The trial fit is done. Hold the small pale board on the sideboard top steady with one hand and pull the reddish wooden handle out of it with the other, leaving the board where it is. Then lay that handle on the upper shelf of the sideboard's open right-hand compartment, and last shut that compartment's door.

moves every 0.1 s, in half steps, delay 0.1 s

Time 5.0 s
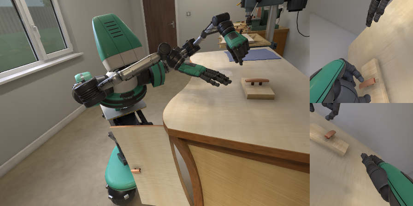C527 R545577418527596493588473462030t555604575i527643597m505653602r483645598l461621588e431562407 L593563449537593494504504600014t515474624i516434625m506456573r490459566l479461559e555557546

R561540540494476490500e533512517 L526510473501518486500m500500501r500500501
R561542538494476490500e528498520 L524512473501518486500t499507502l500500501
R560540535496478491500e527490524 L524512475501518486500
R558540533496478491500e529498525 L526512475501520486500
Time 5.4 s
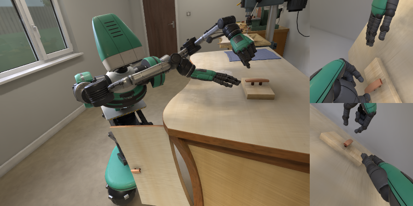C527 R559586427533594495592466479030t555604575i527643597m505653602r483645598l461621588e439563412 L599565443545589490519502598017t515476625i515431625m506456574r490459566l479461560e556554542

R551534528496480491500e532508523 L526510473499518485500
R540530521497486493500 L522512476499516487500
R522516511499492496500 L513506486500510492500
hold
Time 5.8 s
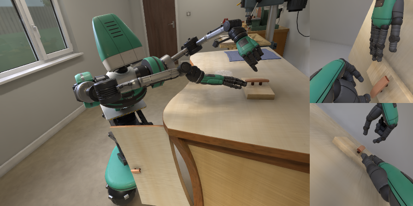C527 R568592432538593497592462491030t555604575i527643597m505653602r483645598l461621588e444566416 L604567438551584484530499595017t515476625i515431625m506456574r490459566l479461560e557553539

hold
hold
hold
hold
R522504501 L502518498
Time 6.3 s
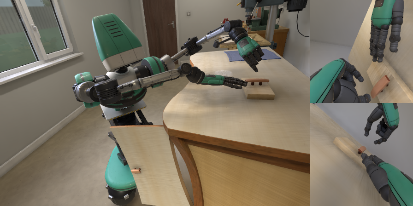C527 R568592432538592497592462491030t555604575i527643597m505653602r483645598l461621588e444566416 L604567438552584484530500595017t515476625i515431625m506456574r490459566l479461560e557553539

R543508501498498500500 L507538495
R544516503 L511548496498502500500
R534520501498498498500 L511546496
R520522500 L507538495
